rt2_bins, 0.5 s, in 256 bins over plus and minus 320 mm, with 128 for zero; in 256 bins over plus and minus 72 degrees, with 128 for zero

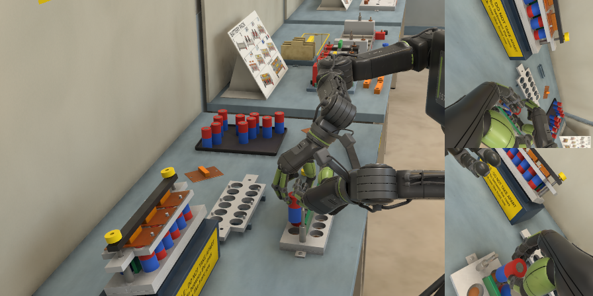R 552 131 119, 0 -1 -100, 100 5 0, 24, tips 15 29 124, 24 66 125, 7 68 125, -10 43 56, -22 42 51. L 559 268 243, -12 -99 1, -61 8 78, 46, tips 15 -16 124, 24 -77 125, 6 -77 125, -10 -40 66, -21 -39 60. Base. Camera 922 1377 822, -15 -90 -40, -98 18 -4

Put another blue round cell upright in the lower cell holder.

0 128 128 117 128 127 129 232 128 128 128 128 128 128 128 128 128 128 128 128 128 128 128 128 128 128 128 128 128 133 128 128 128 128 128 128 128 128 128 128 128 128 128 128 128 128 128 128
